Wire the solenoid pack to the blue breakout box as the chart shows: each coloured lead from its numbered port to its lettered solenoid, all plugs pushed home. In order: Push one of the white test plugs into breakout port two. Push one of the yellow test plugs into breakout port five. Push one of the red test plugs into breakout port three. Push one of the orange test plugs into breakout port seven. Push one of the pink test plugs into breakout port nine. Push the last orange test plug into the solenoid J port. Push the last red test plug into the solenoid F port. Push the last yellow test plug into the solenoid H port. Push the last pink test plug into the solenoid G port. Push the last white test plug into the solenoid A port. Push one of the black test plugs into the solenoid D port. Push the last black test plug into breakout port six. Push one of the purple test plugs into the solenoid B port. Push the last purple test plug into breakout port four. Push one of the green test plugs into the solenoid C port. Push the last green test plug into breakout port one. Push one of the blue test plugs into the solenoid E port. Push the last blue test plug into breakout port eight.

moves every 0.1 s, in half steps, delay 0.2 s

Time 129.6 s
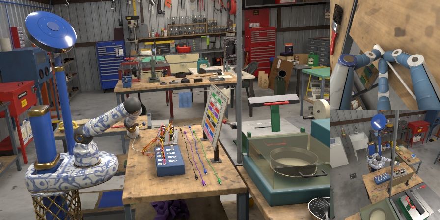C515 R434691766503567574497574433006t500483646i509501643m492501642e448604654

hold
hold
Ri482494488m517494489
hold
hold
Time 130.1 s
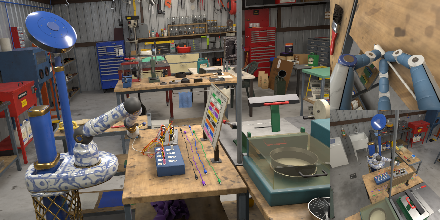C515 R434691766503567574497574433007t500483646i509502643m492502643e448604654

Ri483497490m516497490
hold
Ri484498490m516498491
hold
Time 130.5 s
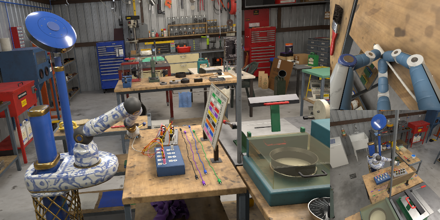C515 R434691766503567574497574433006t500483646i508500642m493499642e448604654

hold
hold
R500490500494494489500
R500478500486488478500
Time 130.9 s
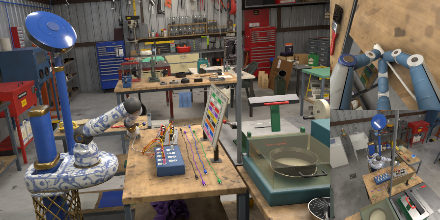C515 R434691766503567574497574433006t500483646i508500642m493500642e448604654

R500470500476484470500
R503466501472482465500
R504468503477486471500
R504474503482490480500
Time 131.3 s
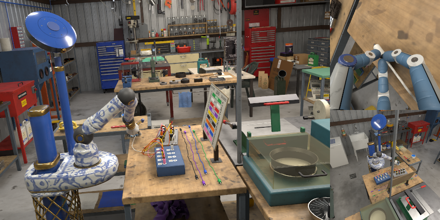C515 R435688766507573567513566426006t500483646i508500642m493500642e437588662

R506480499484490484500
R505480502484490484500
R504478503487492484500
R504474503487492484500
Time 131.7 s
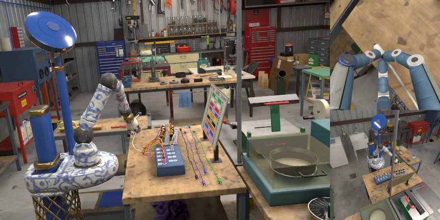C515 R436682766515581556533550420006t500483646i508500642m493500642e407569681

R509474500481488483500
R512472500478486480500
R515472498477486479500
R521468500474484478500
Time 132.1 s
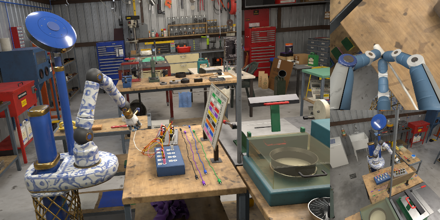C515 R437676767520584550544538419006t500483646i508500642m493499642e392566688

R529456502466478471500
R540442506456472465500
R552432508451470465500e478514535
R564426508449470469500
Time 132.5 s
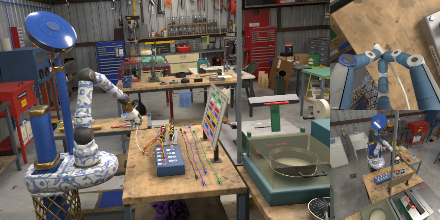C515 R443666767531589534563508423006t500483646i508500642m493499642e378566694

R575424507448470472500
R583426509447470474500
R594432510448470476500
R604448506450472480500
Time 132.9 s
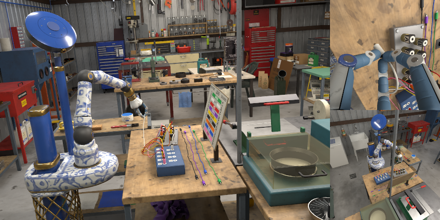C515 R457649769545589509576467444006t500483646i508500642m493499642e380571704

R606482501457478485500
R595520498466484489500
R566554495480490493500
R537570496
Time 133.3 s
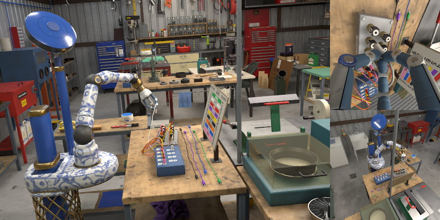C515 R478641769556582490579444474006t500483646i508500642m493499642e391582716

R514562497499498498500
R505546497
R502524499
hold
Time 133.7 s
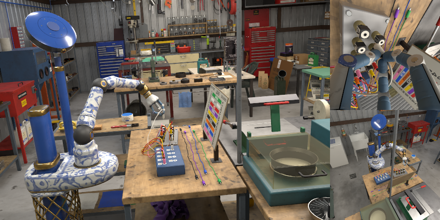C515 R485653768558580486578440480006t500483646i508500642m493499642e393587720

hold
hold
R496506497498500501500
R494514497496500502500
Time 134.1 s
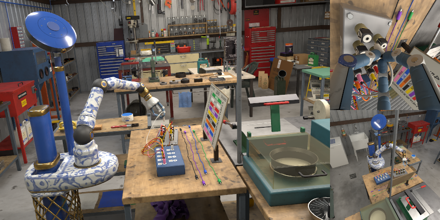C515 R486655768558580487578440480006t500483646i508500642m493499642e393587720

R494514497495500503500
R495510496
hold
hold
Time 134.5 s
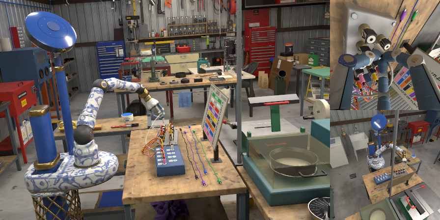C515 R484658768557581484579441482005t500483646i508500642m493499642e393588721

R500500500
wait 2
R500506500
R500510500
R500512500
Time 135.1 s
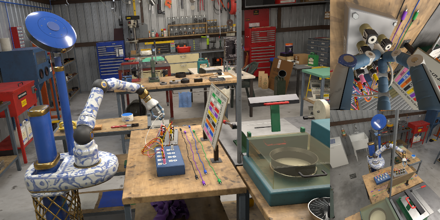C515 R484659768557581484579441482005t500483646i508500642m493499642e393588721

R500510500
R500508500
R500508500
R500508500
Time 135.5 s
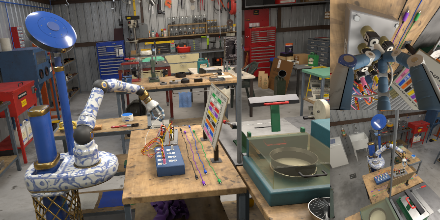C515 R484661768557581484579441482005t500483646i508500642m493499642e393589722

R497508499
R497508499
R500506500
R501504502498500501500
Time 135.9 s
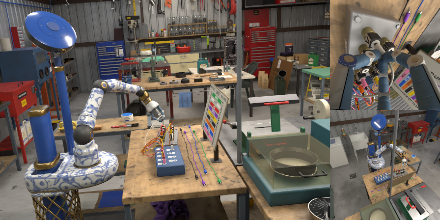C515 R484662767557581484579441482005t500483646i508501642m493500642e393589722

R500504500
hold
R500506500
R498512501
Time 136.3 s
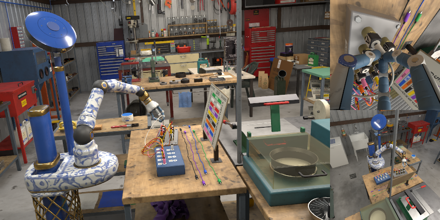C515 R484662767557580484579441482005t500483646i508501642m493500642e393589722

R496518502
R496522502
R498524501i485495490m516495490
R498524501i485493490
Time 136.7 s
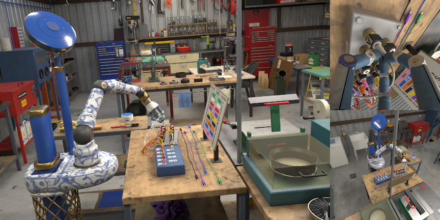C515 R484664768557580484578440482006t500483646i507503642m493503643e392590723

R498522501i485494491m516495491
R500522500i484494490
hold
hold
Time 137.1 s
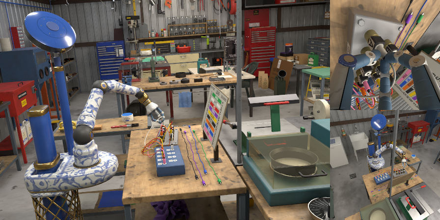C515 R483665768558580484578440482007t500483646i508505642m493504643e392590723

R506508499i507503504m495503503
R510496497i509504505m490505505
R510492497i511505506m488506505
R504488498i508504504m489506504
R488472502i501501501m497501501
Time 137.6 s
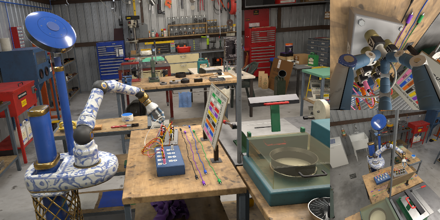C515 R484664768557580484579441483015t500483646i513507646m488507646e393590723

R476450506i498499499m502499499
R467426502
R465414490496498502500i498499499
R469412460491494505500
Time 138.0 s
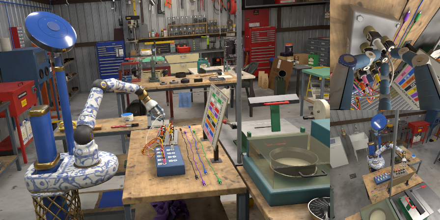C515 R482658768557581484579441482022t500483646i517509648m482510648e391587721

R476418428486490508500
R492444399482488512500
R508470382479486516500
R517490374477486517500
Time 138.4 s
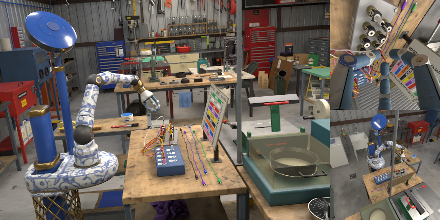C515 R475639760555581482581442490019t500483646i515509647m485509647e387577710

R521500372476486515500
R524506375477484517500
R527510375478484519500e508484457
R531514373478484519500e511488466
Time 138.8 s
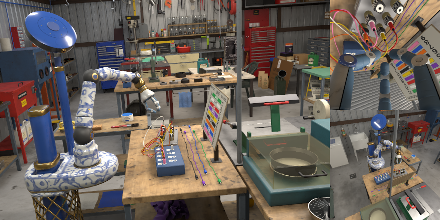C515 R478636733549584475587451507019t500483646i515509647m485509647e387568695

R531516378478482519500e516492471
R533516379478480522500
R537516381476480522500
R541518384475478525500
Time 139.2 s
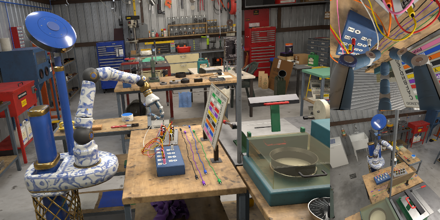C515 R485639702540586467591469529019t500483646i515509647m485509647e391565685

R546520385474474531500
R553520389472470536500
R560524394469468540500
R566528400468466545500
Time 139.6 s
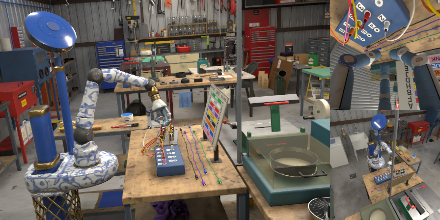C515 R494643676528586457587496549019t500483646i515509647m485509647e402568686

R569532409469464547500
R569540414471462550500
R568546417473464551500
R568556417475466550500
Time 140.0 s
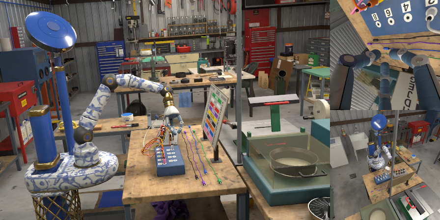C515 R508650654511582443565537566019t500483646i515509647m485509647e425581686

R564566417477468549500
R553578418481472545500
R542584427488480536500
R528578439490486524500
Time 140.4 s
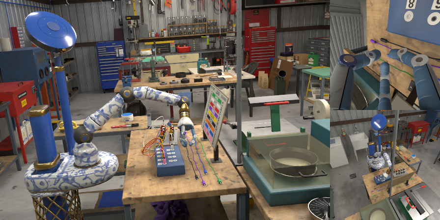C515 R522663635496572431527567569019t500483646i515509647m485509647e446604679

R518572454493490513500
R508556468497494506500
R502542478
R501522490
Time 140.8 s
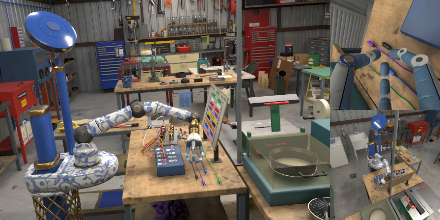C515 R527680622490567427509574567019t500483646i515509647m485509647e454619673

hold
hold
hold
R500504496
